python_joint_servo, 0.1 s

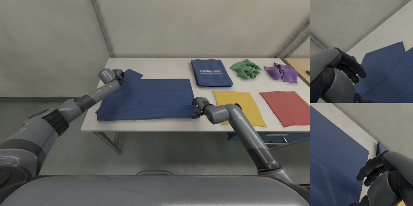R joints -9 38 -6 110 -159 46 -159, 517 -258 886, 21 0 -98, 98 -1 21, 44, tips 17 17 124, 26 77 125, 6 77 124, -15 77 121. L joints 43 38 -55 62 20 -33 55, 756 248 898, 21 0 -98, -98 0 -21, 44, tips 17 -16 123, 26 -77 125, 6 -77 125, -15 -77 121. Torso joints 762. Base. Head 0 55. Camera 122 0 1506, 57 0 -82, 0 -100 0
right.servo_j([-0.160, 0.661, -0.109, 1.916, -2.774, 0.807, -2.783])
right.gripper.move(0.044)
right.move_thumb(0.017, 0.017, 0.124)
right.move_index(0.026, 0.077, 0.125)
right.move_middle(0.006, 0.077, 0.124)
right.move_ring(-0.015, 0.077, 0.121)
left.servo_j([0.743, 0.663, -0.967, 1.086, 0.352, -0.570, 0.966])
left.gripper.move(0.044)
left.move_thumb(0.017, -0.016, 0.123)
left.move_index(0.026, -0.077, 0.125)
left.move_middle(0.006, -0.077, 0.125)
left.move_ring(-0.015, -0.077, 0.121)
torso.move(0.762)
base.move(0.000, 0.000, 0.000)
head.move(-0.001, 0.959)

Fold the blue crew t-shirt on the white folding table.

right.servo_j([-0.157, 0.660, -0.110, 1.911, -2.774, 0.806, -2.785])
right.move_thumb(0.017, 0.016, 0.124)
left.servo_j([0.747, 0.659, -0.970, 1.077, 0.356, -0.566, 0.963])
left.gripper.move(0.045)
left.move_thumb(0.017, -0.016, 0.124)
left.move_middle(0.006, -0.078, 0.124)
left.move_ring(-0.015, -0.076, 0.121)
base.move(0.002, 0.000, 0.000)
